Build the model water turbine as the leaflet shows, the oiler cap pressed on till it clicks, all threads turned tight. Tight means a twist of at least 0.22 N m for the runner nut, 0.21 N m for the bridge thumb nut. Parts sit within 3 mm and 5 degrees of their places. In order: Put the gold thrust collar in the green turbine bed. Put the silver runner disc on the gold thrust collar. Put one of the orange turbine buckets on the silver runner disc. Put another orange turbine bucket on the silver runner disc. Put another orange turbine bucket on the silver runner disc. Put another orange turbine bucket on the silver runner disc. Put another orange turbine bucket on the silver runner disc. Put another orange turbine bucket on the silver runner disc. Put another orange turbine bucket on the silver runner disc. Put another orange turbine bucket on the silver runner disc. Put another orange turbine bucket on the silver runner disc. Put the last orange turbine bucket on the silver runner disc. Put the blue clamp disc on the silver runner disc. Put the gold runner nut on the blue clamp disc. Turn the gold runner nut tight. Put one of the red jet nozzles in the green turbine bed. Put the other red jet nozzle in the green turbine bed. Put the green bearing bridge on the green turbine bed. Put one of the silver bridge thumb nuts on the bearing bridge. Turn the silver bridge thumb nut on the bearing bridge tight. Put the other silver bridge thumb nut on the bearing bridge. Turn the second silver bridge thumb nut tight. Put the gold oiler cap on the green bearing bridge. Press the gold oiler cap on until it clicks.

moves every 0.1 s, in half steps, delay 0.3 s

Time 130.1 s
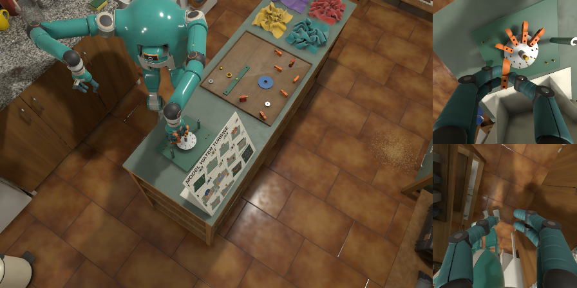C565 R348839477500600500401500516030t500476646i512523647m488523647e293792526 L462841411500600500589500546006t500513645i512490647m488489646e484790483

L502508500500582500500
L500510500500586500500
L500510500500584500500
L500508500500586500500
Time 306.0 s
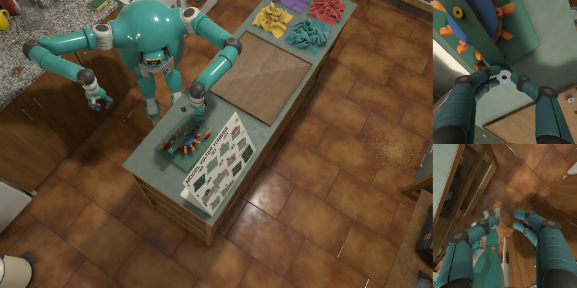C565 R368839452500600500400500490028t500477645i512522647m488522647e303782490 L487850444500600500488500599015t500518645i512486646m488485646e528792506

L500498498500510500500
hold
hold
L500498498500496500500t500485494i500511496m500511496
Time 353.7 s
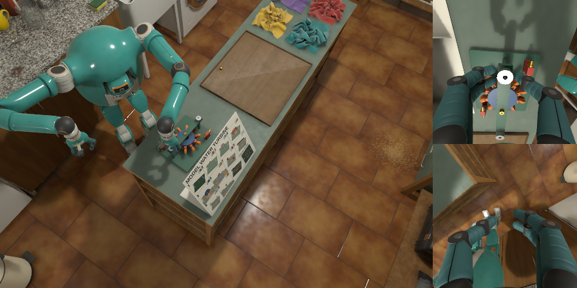C565 R357839393500600500410500457028t500477645i512522647m488522647e284781406 L455850400500600500408500540031t500525645i512477646m488477646e467797474

L500500500500396500500
L500500500500396500500
L500500500500396500500
L500500500500396500500
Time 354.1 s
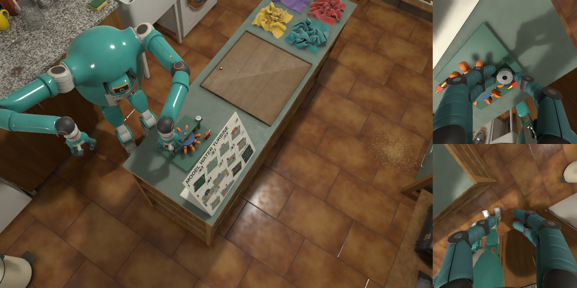C565 R357839393500600500410500457028t500477645i512522647m488522647e284782406 L455850400500600500407500464030t500524646i512476646m488476646e467796474

L500500500500396500500
L500500500500396500500
L500500500500396500500
L500502500500396500500
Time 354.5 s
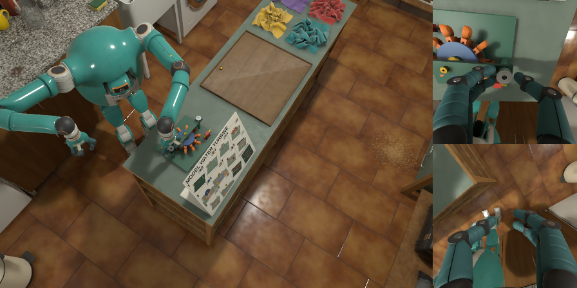C565 R357839393500600500410500457028t500477645i512522647m488522647e284782406 L455850400500600500460500408030t500524646i512476646m488476646e466795474

L500502500502396501500
L500500500502396501500
L500500500500396500500
L500500500500398500500
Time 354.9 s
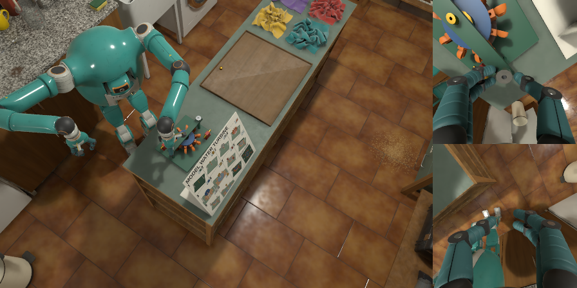C565 R357839393500600500410500457028t500477645i512522647m488522647e284782406 L455850400500600500537500407030t500524646i512476646m488476646e466794474

L500498500500396500500
L500498500500396500500
L502500501500396500500
L502502501500396500500
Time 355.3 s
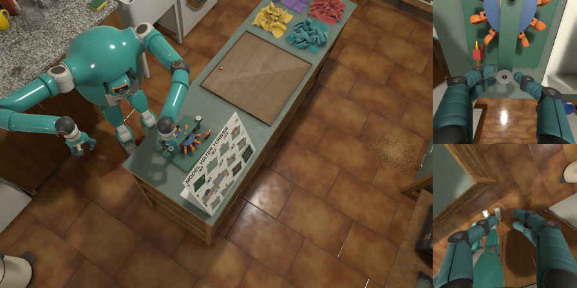C565 R357839393500600500410500457028t500477645i512522647m488522647e284782406 L455850400500600500592500461030t500524646i512476646m488476646e466793474

L500500500502396501500
L500500500502400501500
L500500500501418498500
L500500500500442500500
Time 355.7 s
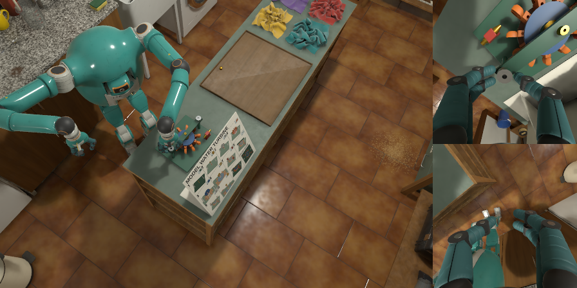C565 R357839393500600500410500457028t500477645i512522647m488522647e284782406 L455850400500600499593500538030t500524646i512476646m488476646e466792474

L498500499500470500500
L500500500500490500500
hold
hold
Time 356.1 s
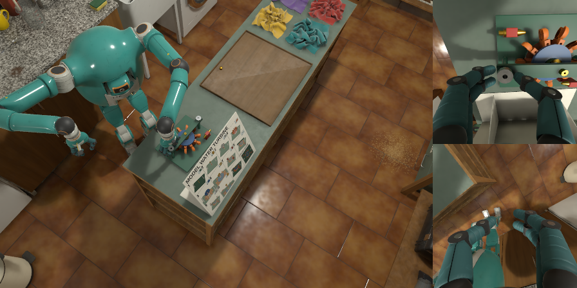C565 R357839393500600500410500457028t500477645i512522647m488522647e284782406 L455850400500600500559500580030t500524646i512476646m488476646e465791474

L500500500500502500500t500496500i500503500m500504500
L499500502500504500500t500495500i500504500m500505500
L499500502500504500500t500495500
L500500500500504500500t500499500i500504500m500505500
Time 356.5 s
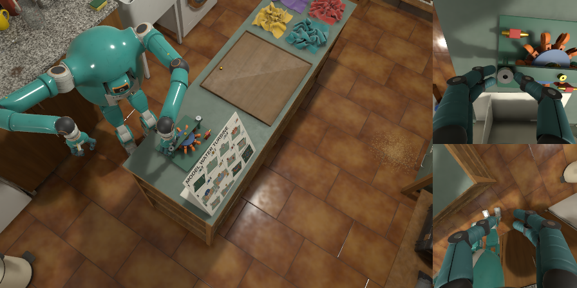C565 R357839393500600500410500457028t500477645i512522647m488522647e284782406 L455850400500600500558500582030t500524646i512476646m488477646e465791474

L500500500500506500500t500501499i500504500m500505500
L498500499500508500500i500504500m500505500
L500500500500508500500i500504501m500501500
L500500500500512500500i500504500m500499500
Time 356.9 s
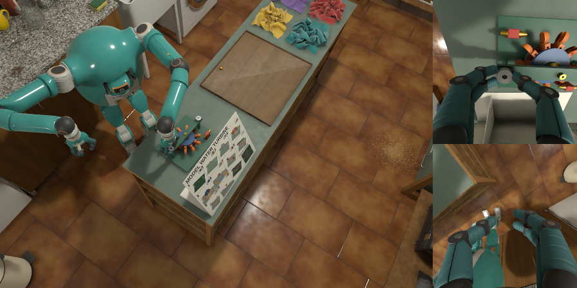C565 R357839393500600500410500457028t500477645i512522647m488522647e284782406 L455850400500600500560500580022t500521646i512481646m488482647e466791474

L499500502500528500500t500501500i500505500
L499500502500548500500t500492498i500506498m500508498
L502500501500572500500t500482493i500513494m500516494
L502500501500592500500t500475489i500519491m500522491
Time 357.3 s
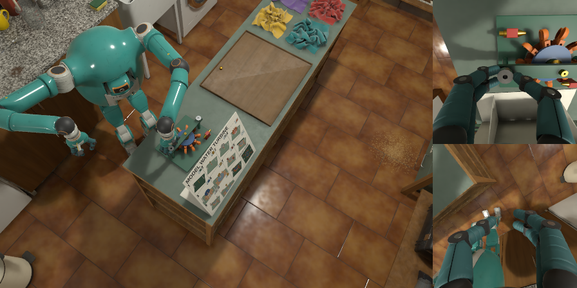C565 R357839393500600500410500457028t500477645i512522647m488522647e284782406 L454850400500600500568500574021t500522645i512484647m488483647e466791474

L502500501498600499500
L501498498500602500500t500476489m500521491
L501498498500604500500i500518492
L500498500500604500500t500475488i500519491m500523490
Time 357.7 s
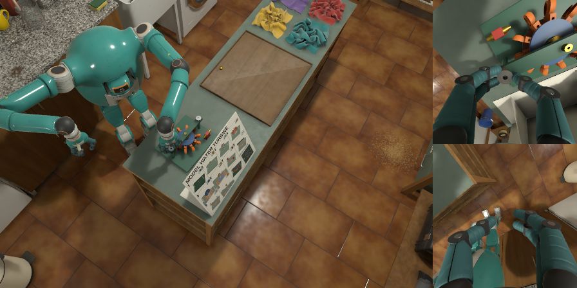C565 R357839393500600500410500457028t500477645i512522647m488522647e284782406 L454850401500600500597500524016t500520644i512487646m488485647e467792475

L500498500498604499500t500474487i500521490m500524489
L501498498498604499500
L501498498500602500500t500476489i500518492m500522491
L498498499501604498500t500481492i500515494m500518493
